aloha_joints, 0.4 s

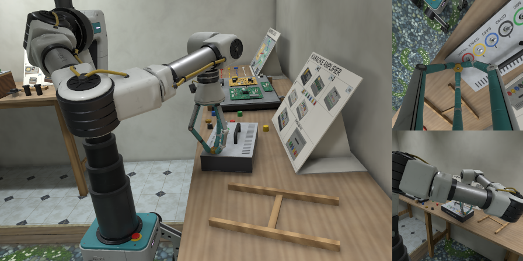R joints 65 53 -64 110 -105 99 -140, 457 -194 71, 0 -1 -100, 98 21 0, 18, tips 0 -14 198, 14 8 198, -14 9 198. Torso joints 337. Base. Camera 549 -999 471, -16 91 -38, 99 13 -9
[1.137, 0.919, -1.118, 1.925, -1.829, 1.727, -2.436, 0.10, 0.000, -0.014, 0.198, 0.014, 0.008, 0.198, -0.014, 0.009, 0.198, 0.337, 0.000, 0.000, 0.000]

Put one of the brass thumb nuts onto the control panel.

[1.073, 0.898, -1.037, 1.919, -1.859, 1.766, -1.366, 0.02, 0.000, 0.000, 0.194, -0.010, -0.002, 0.189, 0.010, -0.004, 0.188, 0.337, 0.000, 0.000, 0.000]
